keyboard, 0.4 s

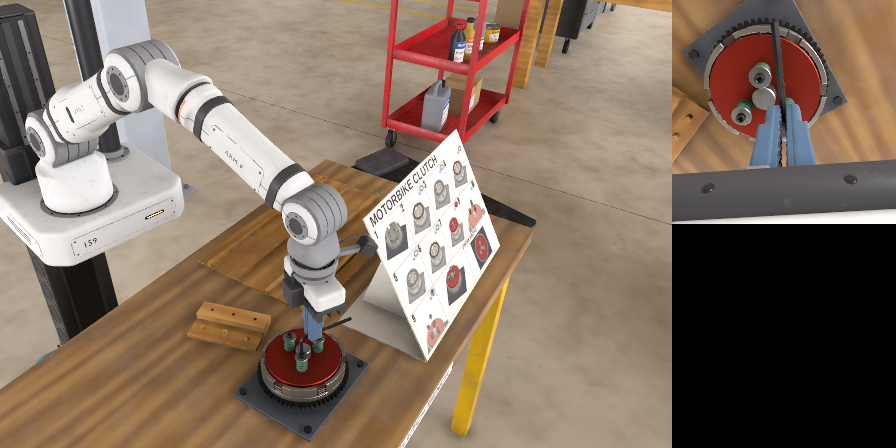R -18 656 645, -1 100 1, 49 2 -87, 4. Base. Camera 803, 2 57 82, 100 -3 0

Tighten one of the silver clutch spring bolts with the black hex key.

> d1 f5 s2 e5 x4
